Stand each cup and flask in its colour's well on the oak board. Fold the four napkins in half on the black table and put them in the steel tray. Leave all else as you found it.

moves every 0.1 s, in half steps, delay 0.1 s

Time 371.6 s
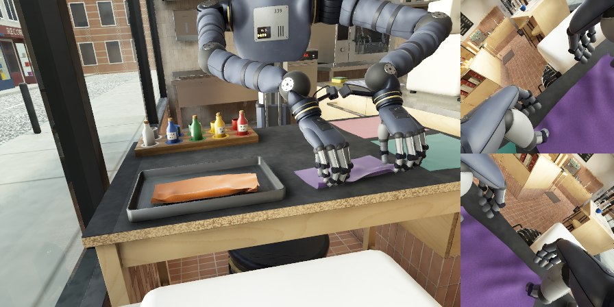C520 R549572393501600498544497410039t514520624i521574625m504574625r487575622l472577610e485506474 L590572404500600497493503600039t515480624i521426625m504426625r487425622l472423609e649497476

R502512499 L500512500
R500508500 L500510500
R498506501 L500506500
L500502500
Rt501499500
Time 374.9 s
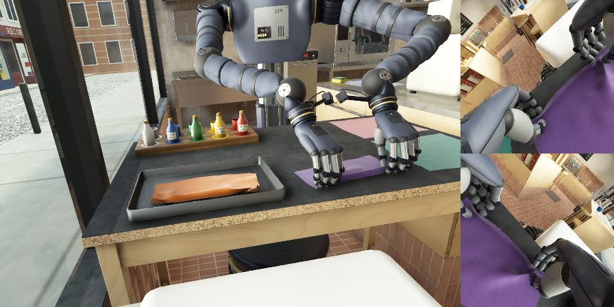C520 R547575397501600498544498410011t516537622i521562624m504564624r488561622l473563610e481509475 L590575408501600498493502600012t516463622i521438625m504434624r487437622l472435609e650498477

Rt500499501l500499500 Lt500499500i500502499m500502500r500502500l500502500
Rt499498501i500501500r500499500 Lt499509502i500497500m500501501r500496500l500497500
Rt499497502i500501501 Li500496501r500496500
Rt499496501i500501501m500500501 Lt499508502
Rr500499500l500499500 Lt500506502
Rt500497501l500498500 Lt500505501
Rt500497501r500499500 Lt500505501
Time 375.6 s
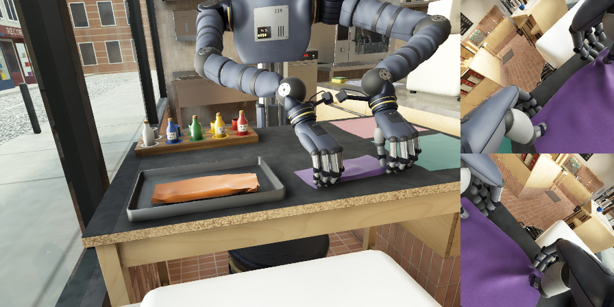C520 R547575397501600498544498410014t515535623i521563625m504564625r488560622l473561610e481509475 L590575408501600498493502600021t515470624i521435625m504435625r487434622l472433609e650498477

Lt500505501
hold
L500502500
R500502497 Lt500504501
R501500494t500501500i500498500m500499500 L499502498t500497500i500505500m500505500r500505500l500505500
R502500493t500505499i500496499m500498499 L500500497t500495500
R502500493t500507498i500496499m500497499r500499500 L501500494t500494500i500506500m500505500r500505500l501505500
R502500493t500506498i500497499 Lt500495500i500506500m500505500r500505500l501505500
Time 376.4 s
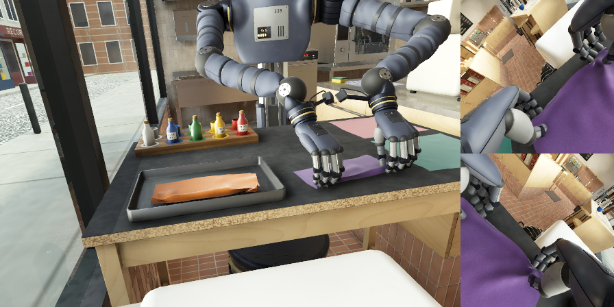C520 R547575396501600498544498410010t516537623i521561624m504562625r488559622l473560610e482508474 L590575408501600498493502600015t515469625i521439626m504439625r487439622l472437609e650498477

R504500495l500499500 L499500496t500495500i500506500m500505500r500505500l500505500
R504500495 Lt500494500i500506500m500505500r500505500l500505500
R502500496 L500500497t500494500i500506500m500505500r500505500l500505500
Lt500494500i500506499m500505500r500505500l500505500
Rt500501500i500499500m500499500 Lt500493500i500507498m500505500r500506500l500505500
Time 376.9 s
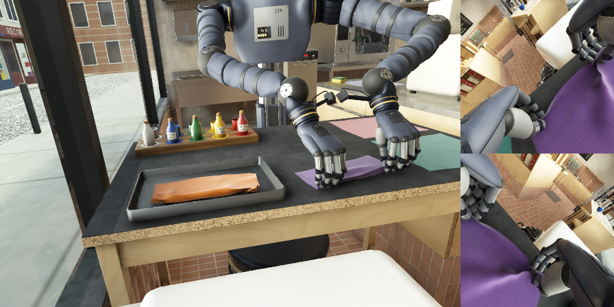C520 R548575394501600498544498410004t516540621i521559624m504561624r488558621l472560610e484508474 L590575407501600498493502600001t515463625i521447626m504447626r487446622l472445609e650498477

Rr500499500 Lt500491499m500506500r500506500l500505500
Lt501493498i499504499m500502499
Rt500502500l500499500 Lt501488496i499507498m500504498
Ri500499500m500499500r500499500 Lt501483495i499510497m500505497
Lt501483495
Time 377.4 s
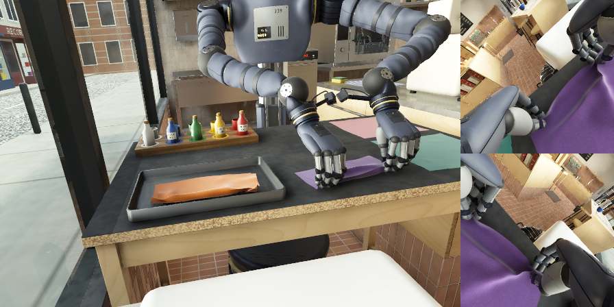C520 R548575394501600498544498410003t516541622i521558624m504560624r488557621l472559610e484508474 L590574407501600498493502600000t515462626i521448626m504448626r487453622l472451609e650498477

hold
Rt500502500i500498500m500499500r500499500l500499500
hold
R499500498m500498500r500499500
R499498498t500503499r500499500l500499500 L498498501
R500494500t500504499i500497500m500498500r500498500 L500494503
R500492500i500497499m500498499l500499500 L498492501
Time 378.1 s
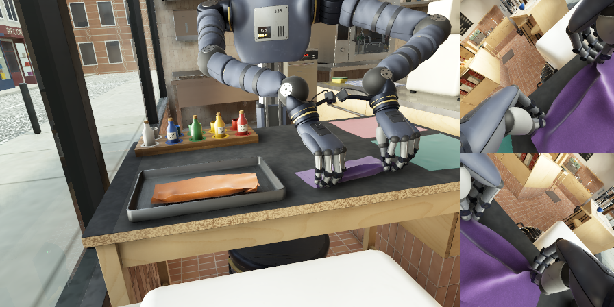C520 R548574394501600498544498410001t516542622i521558625m504558625r488555622l472557610e483507474 L590574407501600498493502600000t515461626i522449626m503450626r487453622l472451609e650498477

R500492500l500499500 L498490501500502500500
R500492503t500504499i499496499m500498500r500499500l500498500 L500490503
R498488504 L500490503
R498486504 L498488504
R499486506t500504499i500496499m500498500r500499500l500499500 L499484506
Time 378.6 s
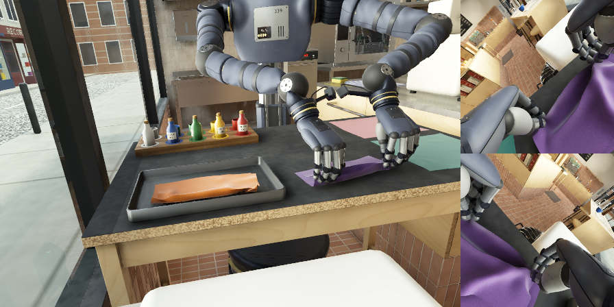C520 R548571395501600498544498410000t516543623i521557625m504556625r488553622l472555610e481507474 L590571408501600498494502600000t515461626i522449626m503450625r487453622l472451609e651497477

R499484506 L499482506e503486498
R499482506t500505498i500495498r500499500 L499482506
R499482506r500499500l500499500 L498484507
R498484507r500499500 L498484507
R499484506 L498486504
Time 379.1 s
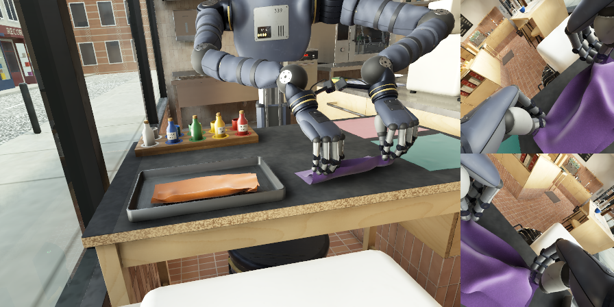C520 R548567397501600498544497410000t515543623i521556625m504555625r488552622l472554610e478506473 L589567409501600498494502600000t515461626i522449626m503450625r487453622l472451609e653494477

R498486504 L498488504
R498490504 L498490504
R500494503 L500494503
hold
hold
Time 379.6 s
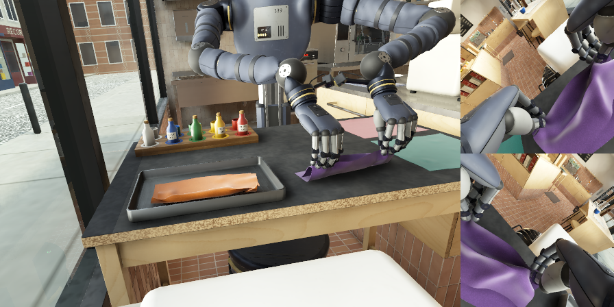C520 R547564397501600498544498410000t515543623i521556625m504555625r488552622l472554610e477505473 L589565410501600498494502600000t515461626i522449626m503450625r487453622l472451609e653493478

hold
R498494504e494492495 L500494503
R496488508 L498486507
R495480511500502500500 L497480510
R493476515 L494476512500502500500
R492472516501502502500 L493470515
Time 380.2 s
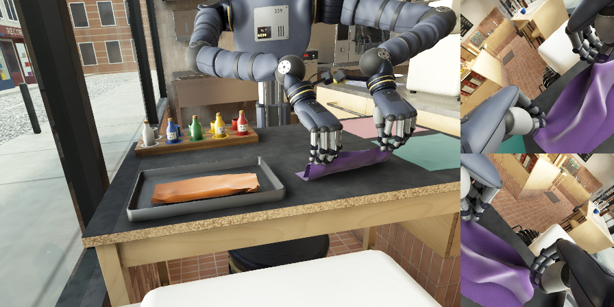C520 R547561399501600498543498410000t515543623i521556625m504555625r488552622l472554610e473503473 L589561412501600498494502600000t515461626i522449626m503450625r487453622l472451609e654492478

R493468518 L493466515
R491466519500502500500 L493466515500502500500
R493464520 L493466518
R490466520500502500500 L490466517502502499500
R487468519 L487464517
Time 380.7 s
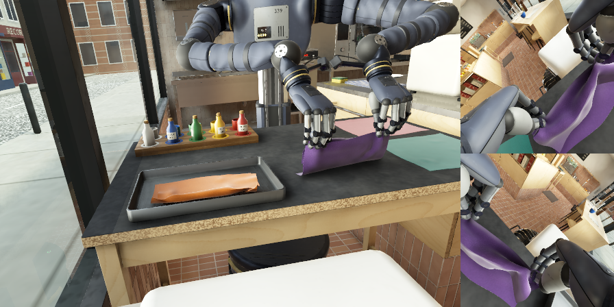C520 R545552404500600498542498409000t515543623i521556625m504555625r488552622l472554610e466501473 L587552416501600498496502600000t515461626i522449626m503450625r487453622l472451609e656489479

R483470517503502500500 L483466515500502500500
R480470517503504500500 L478470514500504500500e496488491
R472470516 L472472513e488490484
R466472515 L465474513e482496479
R458476513500502500500 L454476511500502500500
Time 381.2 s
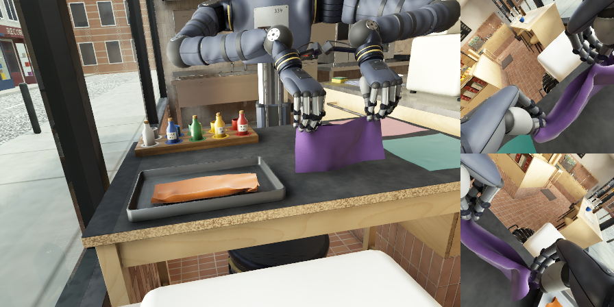C520 R539544409500600498539498408000t515543623i521556625m504555625r488552622l472554610e458498474 L581544420501600498498502600000t515461626i522449626m503450625r487453622l472451609e654487476

R448480513e451486514 L447480509
R444480511e447482516 L443480507500502500500
R441482511500502500500 L441482508
R441482511 L441484508500502500500
R440484509502502499500 L440486506500504500500
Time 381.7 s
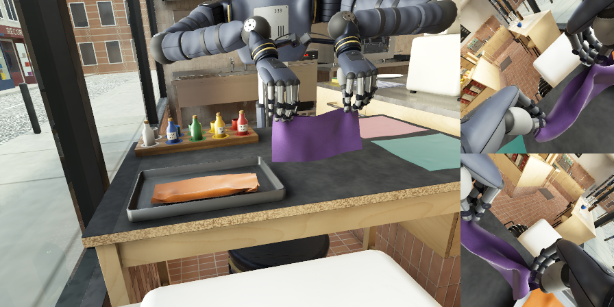C520 R524538412500600498537498407000t515543623i521556625m504555625r488552622l472554610e444495479 L566538422501600498499502600000t515461626i522449626m503450625r487453622l472451609e643489467

R439488508 L439488505
R437492509501502502500 L436490504e445502466
R436492507 L435494503500502500500
R434494504500502500500 L435496503
R434498504 L435498503500502500500
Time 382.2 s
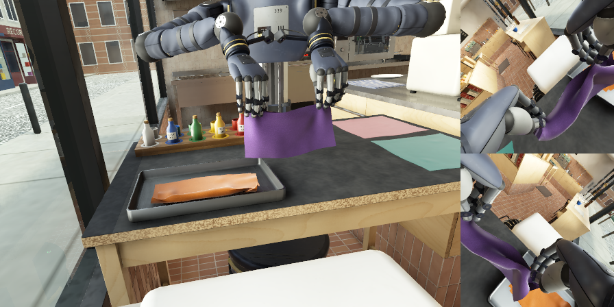C520 R506535414500600498536498407000t515543623i521556625m504555625r488552622l472554610e432493487 L548536423501600498502502600000t515461626i522449626m503450625r487453622l472451609e628491458

R435500506500502500500e459490535 L434500501500502500500
R434500504e460486534 L434500501500502500500
R432500502500502500500 L437500502500502500500
R434498504500502500500 L435500503e439498485
R435498506500502500500 L434500501500502500500
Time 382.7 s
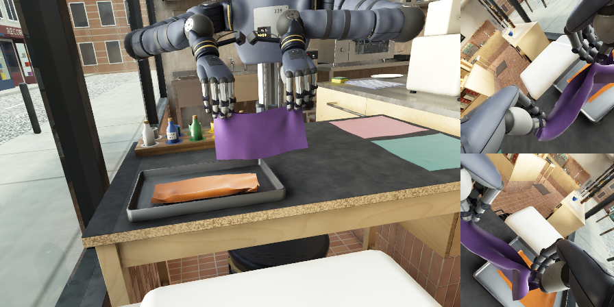C520 R488535415500600498534498406000t515543623i521556625m504555625r488552622l472554610e421490497 L530536423501600498503502600000t515461626i522449626m503450625r487453622l472451609e610492452

R435500506500502500500 L437500502
R436502504501502502500 L440500502498502501500
R441500504500502500500 L444500501498502501500
R447500502500502500500 L451500501500502500500
R455502503 L457502499
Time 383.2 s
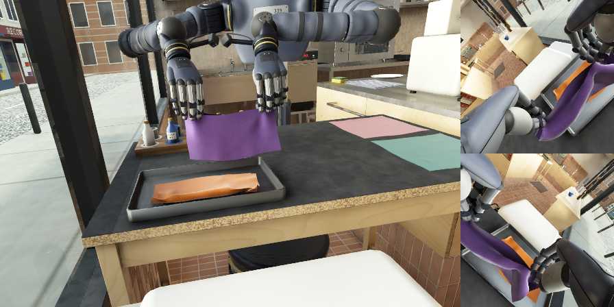C520 R470535416500600498532498405000t515543623i521556625m504555625r488552622l472554610e414488505 L513536423501600498505502600000t515461626i522449626m503450625r487453622l472451609e594492451

R462502503500502500500 L463502500e466496500
R466504500 L467504499498502501500e473496500
R468506501 L470504500e474498502
R470506500 L472506498
R470506500 L472508498
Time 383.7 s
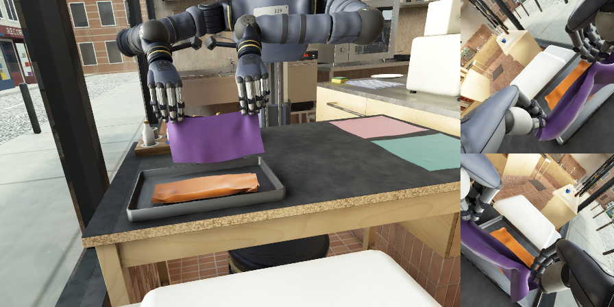C520 R460536416500600498531498405000t515543623i521556625m504555625r488552622l472554610e412488510 L503537423501600498506502600000t515461626i522449626m503450625r487453622l472451609e585492451

R470510502500502500500 L473510500
R471510501 L471508501
R474506499 L473508500501502502500
R477506499 L479508498
R483506500 L484504499500500500500
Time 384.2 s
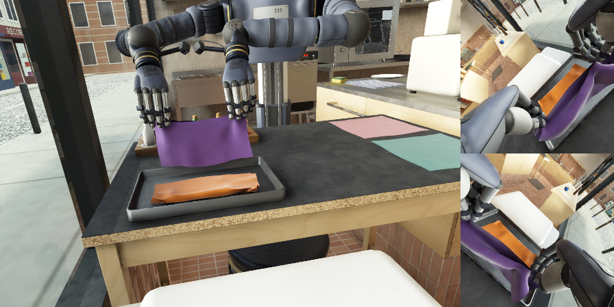C520 R452539416500600498531498405000t515543623i521556625m504555625r488552622l472554610e410488512 L496539423501600498507502600000t515461626i522449626m503450625r487453622l472451609e578493453

R487504499 L490502500
L496502501
hold
L500500500
hold
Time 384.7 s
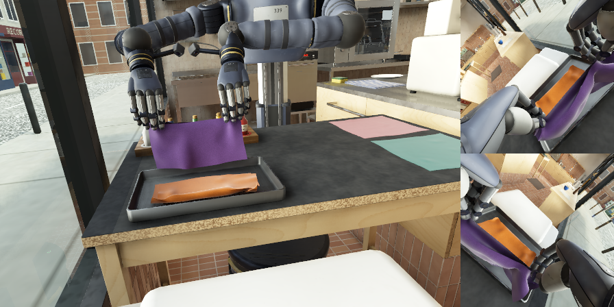C520 R450539416500600498531498405000t515543623i521556625m504555625r488552622l472554610e410488513 L494540423501600498507502600000t515461626i522449626m503450625r487453622l472451609e576493453

hold
hold
hold
hold
hold
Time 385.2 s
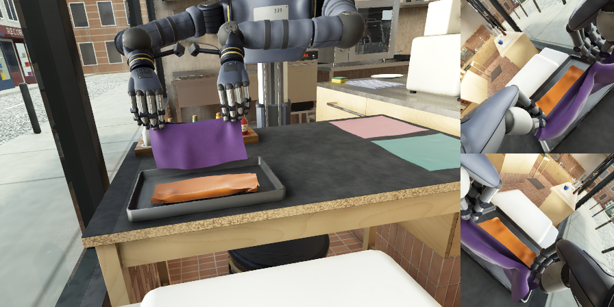C520 R450539416500600498531498405000t515543623i521556625m504555625r488552622l472554610e410488513 L494540422501600498507502600000t515461626i522449626m503450625r487453622l472451609e576493453

hold
hold
R502502496 L501502494
R503508490 L503506490
R502512486 L504512485
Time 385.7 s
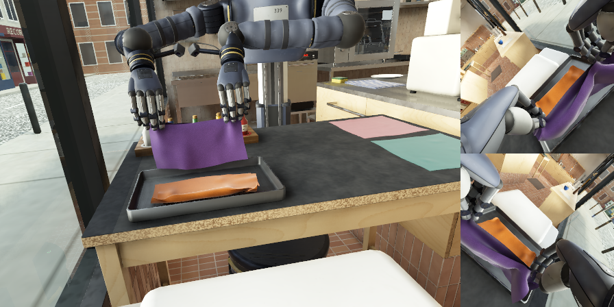C520 R450540415500600498531498405000t515543623i521556625m504555625r488552622l472554610e411488512 L494541421501600498507502600000t515461626i522449626m503450625r487453622l472451609e577493453

R503514483 L505514484
R504516485 L504516485498502501500
R502518486 L502518486
R502520486 L502520486500500500500
R502522486498500501500e508502487 L502520486
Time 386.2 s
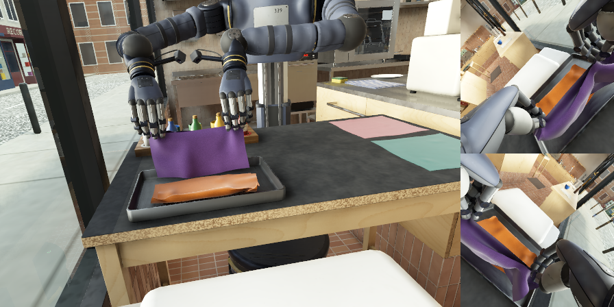C520 R451545411500600498531498405000t515543623i521556625m504555625r488552622l472554610e413491508 L495545417500600498508502600000t515461626i522449626m503450625r487453622l472451609e577495454

R502522486 L502522486
R503520483 L504522485
R504522482 L504520482e500502500
R503520480 L505520479
R503520480 L502520479
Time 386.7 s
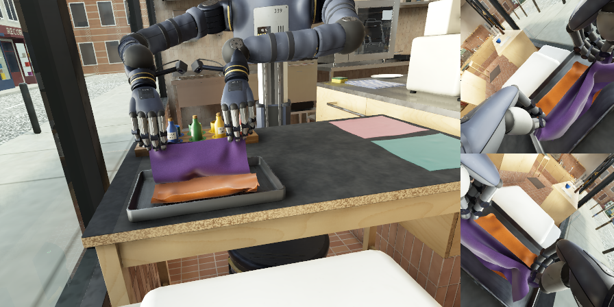C520 R452551406500600498531498405000t515543623i521556625m504555625r488552622l472554610e417493504 L496551412501600498508502600000t515461626i522449626m503450625r487453622l472451609e577497454

R505522479 L503522480
R505522479 L505520479
R503520478 L505520479
R503520478 L505520479
R505522479 L505522479
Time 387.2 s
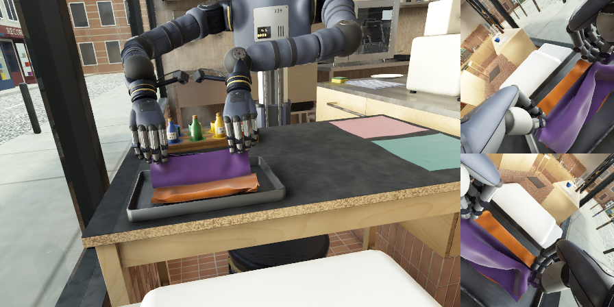C520 R453557400500600498531498405000t515543623i521556625m504555625r488552622l472554610e422496499 L496557406501600498508502600000t515461626i522449626m503450625r487453622l472451609e576499455

R503522480 L505522479
R503522480 L502520479
R505522479 L502520479
R503520478 L505520479
R503520478 L505520479
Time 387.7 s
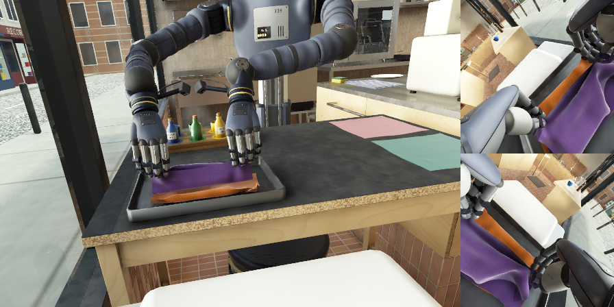C520 R454563394500600498531498405000t515543623i521556625m504555625r488552622l472554610e428499493 L497563400501600498508502600000t515461626i522449626m503450625r487453622l472451609e573501457

R505520479 L505520479
R503520480 L504520482
R501518482 L503518483
R503516483 L503514483
R503512488 L502510486
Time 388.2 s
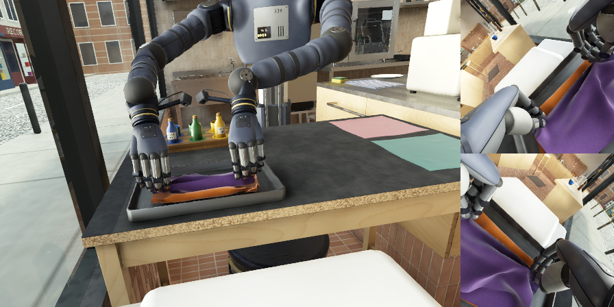C520 R455569389500600498531498405000t515543623i521556625m504555625r488552622l472554610e435502488 L498569395501600498508502600000t515461626i522449626m503450625r487453622l472451609e570502458

R502510489 L502510489
R502508489 L503510490
R503506490 L503508490
R503504490 L501506492
hold
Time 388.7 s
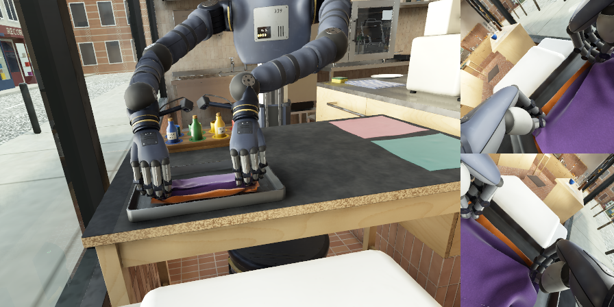C520 R455571386500600498531498405000t515543623i521556625m504555625r488552622l472554610e440503485 L499571392501600498508502600000t515461626i522449626m503450625r487453622l472451609e568503459

L500500500
R500500500
hold
hold
hold
R498500507
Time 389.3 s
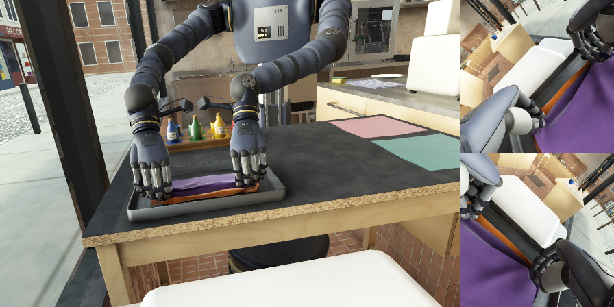C520 R455571385500600498531498405000t515543623i521556625m504555625r488552622l472554610e440503485 L499571392500600498508502600000t515461626i522449626m503450625r487453622l472451609e568503459

R497500512t500502499i500497499m500500499r500502500l500502500 Lt501488496i499506498m501502499r500498500l500499500
R495500514t500496501i500501500m500503500r500506500l500506500 Lt500498498i499497500m501494500r500492500l499492500
R495500514t500491502i500504501m500505501r500509500l500508500 Li499498500m500497500r500494500l500495500
R497500510t500488502i500507501m500507501r500509500l500507500 L500500497t500507499i499489500m500488500r500487501l500488500
R499500506t500492501i500505500m500504500l501506500 Lt501501499i500493500m500497500r500497500l501497500
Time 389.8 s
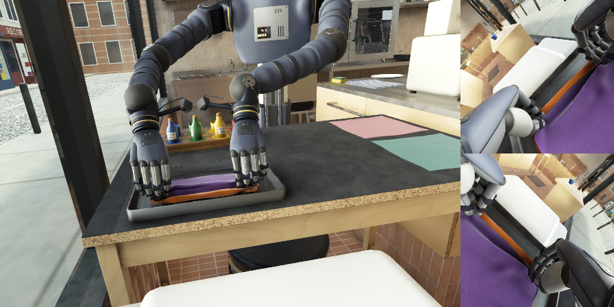C520 R454571388500600497531498405007t515537624i521559625m504559625r488559621l472560610e436503488 L499571392501600498508502600000t514462625i521449626m504446625r487446622l472445609e567503459

R499500506t500493500i500505500m500505500r500506500l501507500 L499498498t501508499i500487498m500491500r500491500l501491500
R499500508t500497500i500502500m500503500r500503500l500504500 L499498498t500502500i500496499m500498500r500498499l501497500
R499500508t500495500i500505500m500505500r500505500l500506500 L500500497t500509500i500491500m500491500r500490500l500492500
R499498506t500497500l500503500 L500500497t500504500i500497500m500496500r500496500l500495500
Rt500496500i500505500m500504500r500504500l500504500 L500498500t500507500i500494500m500493500r500493500l500492500
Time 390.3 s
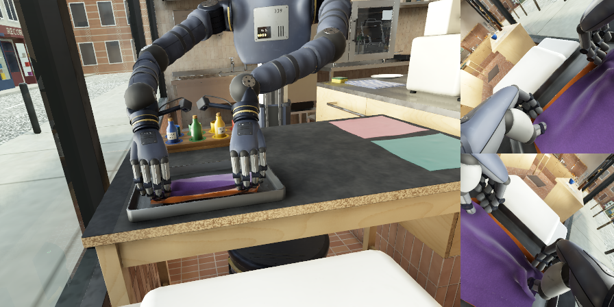C520 R454571390500600498531498405024t515527624i521566625m504566625r488567621l472569610e434503490 L499571391501600498508502600021t515471624i521435625m504435625r487435622l473434609e567502460

R498496501t500497500m500503500r500503500l500503500 L500496500t500503500i500498500m500497500r500497500l500496500
R498492501t500496500i500503500m500503500r500503500l500504500 L502492499t500505500i500496500m500495500r500495500l500495500
R500488500t500496500i500503500m500503500r500503500l500503500 L502488499i500497500
R502484499m500503500r500503500l500503500 L500484500t500504500i500496500m500497500r500497500l500496500e507488492
R501482502t500497500i500503500m500503500r500503500l500503500e492484499 L500482500t500504500i500496500m500497500r500497500l500497500e507486492
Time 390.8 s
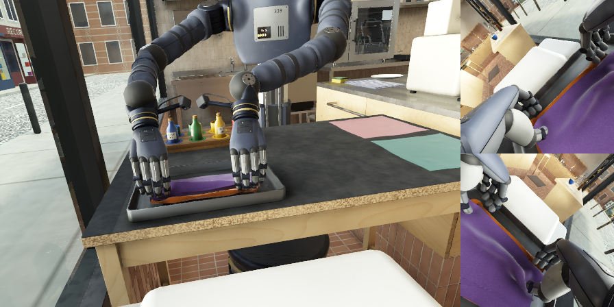C520 R454569390500600498531498405034t515522624i521572625m504572625r488572622l472574610e433502490 L499569391500600498508502600033t515477624i521429625m504429625r487428622l472426609e568501459

R501480502 L500480500l500497500
R500480500t500498500 L500482503
R500486500 L501486502m500499500
R500490500 L502488499
R500494500
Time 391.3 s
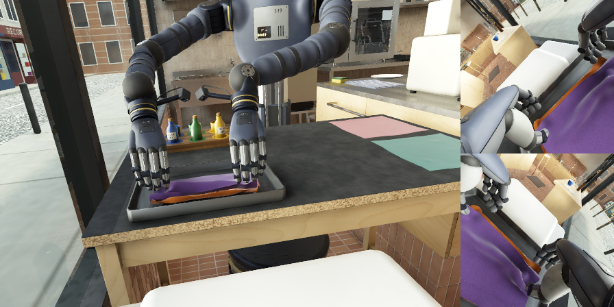C520 R454565390500600498531498405040t515519624i521574625m503574625r487574622l472577610e431499490 L499565391500600498508502600039t515480624i521426625m504426625r487426622l472423609e569499457

L500498500
hold
hold
R504500502497500500500t500497500i500503500m501503500r500503500l500503500
R507502502494498499500t500496500i500504500m501504500r500504500l500504500
R505504504494498499500t500495500i500505500m500505500r500505500l500505500
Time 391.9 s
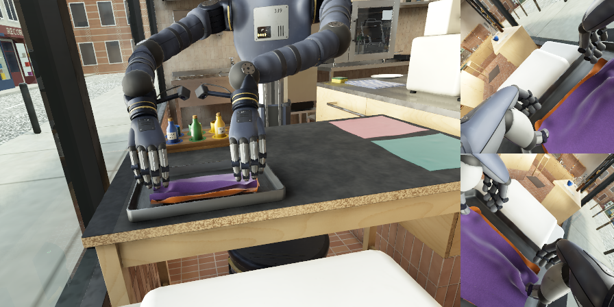C520 R454564390500600496531496405043t515518624i521576625m504576625r487576622l472578610e431500491 L499564391500600498508502600040t515480624i521426625m504426625r487426622l472423609e569499457

R505504504493498498500
R505502504492498499500t500495500i500504500m500505500r500505500l500504500
R505502504492498499500t500497500m500503500r500503500
R506504505492498499500t500495500i500505500m500505500r500505500l500505500
R508504504493498500500i500503500m500503500r500503500l500503500
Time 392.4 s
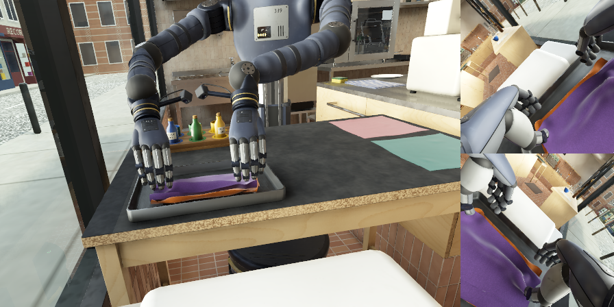C520 R456565391502599489533489406055t515512624i521582625m504582625r487583622l472585610e429502494 L499564391500600498508502600040t515480624i521426625m504426625r487426622l472423609e569499457

R507502502493498500500t500494500i500505500m500505500r500505500l500504499
R505504504492498499500t500497500m500503500r500503500
R502504503493498498500t500495500i500505500m500505500r500505500l500504499
R504504502494498499500
R504508502
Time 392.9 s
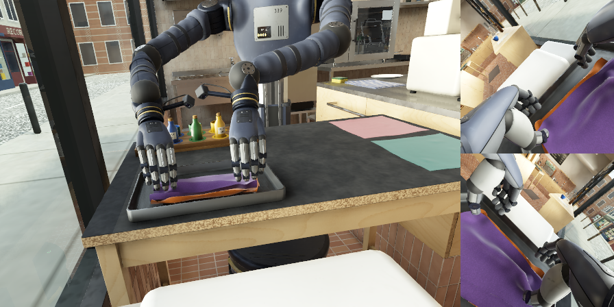C520 R457566392503598482534483408069t515505624i521589626m504589625r487589622l472591608e427503497 L499564391500600498508502600040t515480624i521426625m504426625r487426622l472423609e569499457

R503516500
R500518500
R500516500
R500512500
R500510500
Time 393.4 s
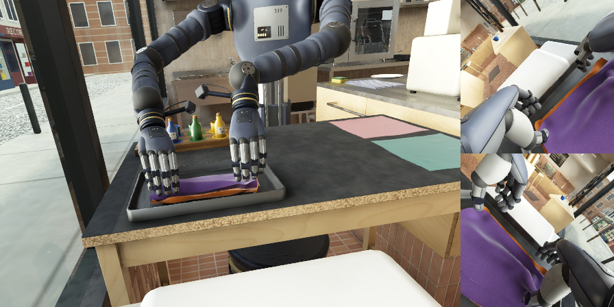C520 R457570392502598482535482408071t515503624i521590625m504590625r487591622l472592608e429505496 L499564391500600498508502600040t515480624i521426625m504426625r487426622l472423609e569499457

R500508500
R501506502
hold
Rt501500500
R500506500
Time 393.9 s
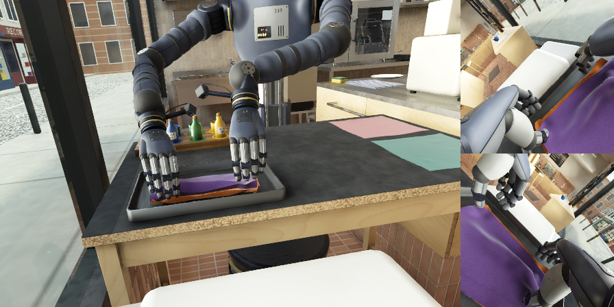C520 R457571392502598482535482408072t514503624i521590625m504590625r487591622l472592608e429506496 L499564391500600498508502600040t515480624i521426625m504426625r487426622l472423609e569499457

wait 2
R500504500t502500500
R500502503
R499502506
R499502508
R498502511
R498502514t501499501
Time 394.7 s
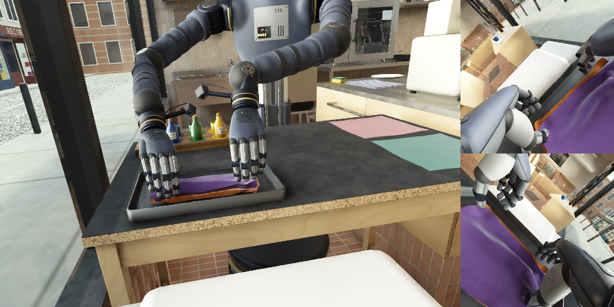C520 R457571393502598482535482408071t515504624i521590625m504590625r487591622l472592608e428505497 L499564391500600498508502600040t515480624i521426625m504426625r487426622l472423609e569499457

R498502514
R498502514t500498500
R498504514
R498504514
R498502514
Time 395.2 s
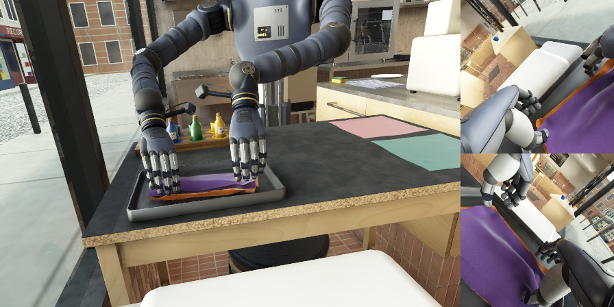C520 R457571396502598482535482408071t515504625i521590625m504590625r487591622l472592608e425505501 L499564391500600498508502600040t515480624i521426625m504426625r487426622l472423609e569499457

R497502512t500497500
R498500507
R501494502
R500486500
R500478500t500500499
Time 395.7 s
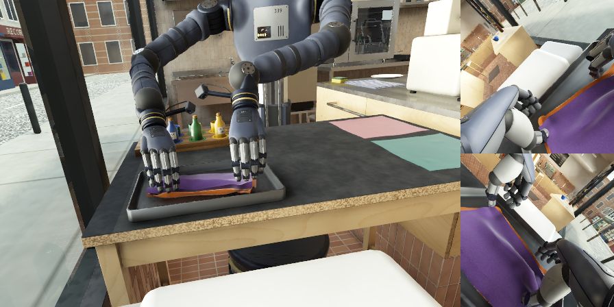C520 R456570398502598482535482408073t515502625i521590625m504590625r487591622l472592608e424505502 L499564391500600498508502600040t515480624i521426625m504426625r487426622l472423609e569499457

R500474500t500501500
R500474500
R500484500t500501500
hold
hold
